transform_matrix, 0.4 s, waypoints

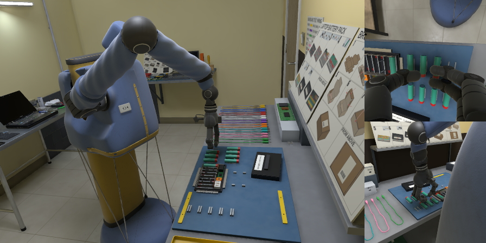R 598 83 860, 7 -16 -98, -39 90 -18, 17, tips 0 -21 159, 15 19 160, -15 19 160. Base. Camera 1243 -867 1454, -61 71 -36, 78 62 -10
matrix: -0.918 -0.389 0.073 0.598 -0.396 0.904 -0.163 0.083 -0.003 -0.179 -0.984 0.860; gripper: 0.017; thumb: 0.000 -0.021 0.159; index: 0.015 0.019 0.160; middle: -0.015 0.019 0.160
base: 0.000 0.000 0.000

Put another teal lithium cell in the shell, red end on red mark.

matrix: -0.918 -0.387 0.084 0.587 -0.396 0.899 -0.187 0.106 -0.003 -0.205 -0.979 0.848; index: 0.015 0.020 0.160; middle: -0.015 0.018 0.160
base: 0.000 0.000 0.001
